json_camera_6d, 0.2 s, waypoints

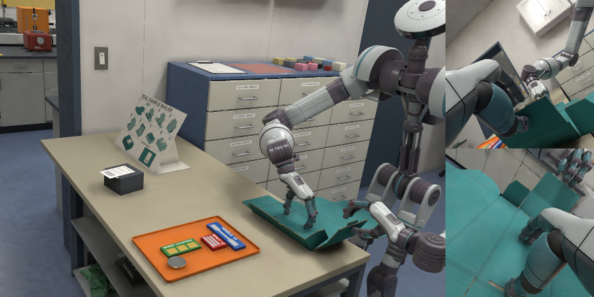R 278 253 1571, -9 94 32, 61 31 -73, 90, tips 21 3 153, 30 113 154, 6 114 154. L 415 232 1344, -58 29 76, 30 94 -13, 31, tips 21 -32 153, 30 -83 155, 6 -83 154. Base. Camera 759, 9 -94 -33
{"right": {"position": [0.278, 0.253, 1.571], "rotation": [0.789, -0.133, 0.600, 0.608, 0.310, -0.731], "gripper": 0.090, "thumb": [0.021, 0.003, 0.153], "index": [0.030, 0.113, 0.154], "middle": [0.006, 0.114, 0.154]}, "left": {"position": [0.415, 0.232, 1.344], "rotation": [0.757, -0.153, 0.636, 0.301, 0.944, -0.132], "gripper": 0.031, "thumb": [0.021, -0.032, 0.153], "index": [0.030, -0.083, 0.155], "middle": [0.006, -0.083, 0.154]}, "base": [0.000, 0.000, 0.000]}

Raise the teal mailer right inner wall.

{"right": {"position": [0.277, 0.263, 1.576], "rotation": [0.790, -0.140, 0.597, 0.608, 0.307, -0.732], "gripper": 0.075, "thumb": [0.021, 0.009, 0.154], "index": [0.030, 0.114, 0.154], "middle": [0.006, 0.110, 0.155]}, "left": {"position": [0.394, 0.202, 1.364], "rotation": [0.756, -0.154, 0.636, 0.298, 0.946, -0.125], "gripper": 0.028, "thumb": [0.022, -0.035, 0.152], "index": [0.030, -0.084, 0.155], "middle": [0.006, -0.082, 0.154]}, "base": [0.000, 0.000, 0.000]}
